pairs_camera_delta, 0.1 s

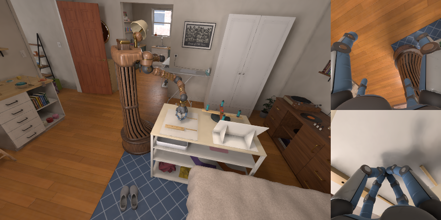R 181 103 1638, -6 85 53, 98 16 -14, 11, tips 0 -15 178, 15 0 178, 0 17 178, -16 0 178. L -446 -718 2447, -6 85 53, 99 -2 15, 195, tips 0 110 179, 110 0 179, 0 -110 179, -110 0 179. Base. Camera 1790, 6 -85 -53

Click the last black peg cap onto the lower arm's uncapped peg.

R: position x=+28 y=-33 z=-7 rotation rx=+0.1 ry=+0.0 rz=+0.0 grip=-11 thumb thumb_x=+0 thumb_y=+17 thumb_z=-11 index index_x=-28 index_y=+0 index_z=-19 middle middle_x=+0 middle_y=-27 middle_z=-18 ring ring_x=+28 ring_y=+0 ring_z=-19 | L: position x=+0 y=+0 z=+0 | base forward=+0 left=+0 turn_left=+0.0
